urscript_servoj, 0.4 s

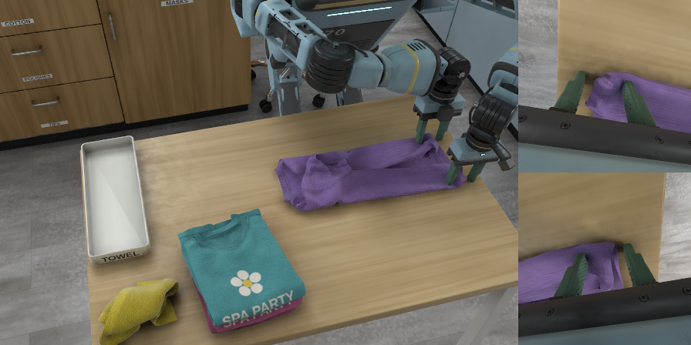R joints 124 -12 -100 84 85 -85 96, 425 138 798, 14 -6 -99, -1 100 -7, 50. L joints 137 27 -120 87 -73 65 53, 575 152 798, 0 -7 -100, 1 -100 7, 50. Torso joints 319. Base. Camera 1333 -543 1828, -64 16 -75, 23 97 1
servoj([2.1712, -0.2134, -1.7428, 1.4628, 1.4874, -1.4752, 1.6720]) # right
rq_move(140) # right
servoj([2.3897, 0.4759, -2.0897, 1.5165, -1.2655, 1.1309, 0.9231]) # left
rq_move(139) # left
set_torso([0.319])
set_base([0.000, 0.000, 0.0000])

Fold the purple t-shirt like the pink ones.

servoj([2.1642, -0.2112, -1.7499, 1.4649, 1.4814, -1.4719, 1.6738]) # right
rq_move(171) # right
servoj([2.3752, 0.4744, -2.0857, 1.5067, -1.2632, 1.1236, 0.9112]) # left
rq_move(171) # left
